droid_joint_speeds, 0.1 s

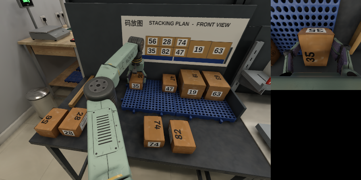R joints -22 98 85 47 89 91 164, 938 -28 894, 14 -3 -99, 17 99 0, 88. Torso joints 611. Base. Head -1 38. Camera 242 -2 1353, 79 -2 -61, -2 -100 0

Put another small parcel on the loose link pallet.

[0.00, 0.00, 0.00, 0.00, 0.00, 0.00, 0.00, 0.20, 0.000, 0.000, 0.000, 0.00, 0.00, 0.00]
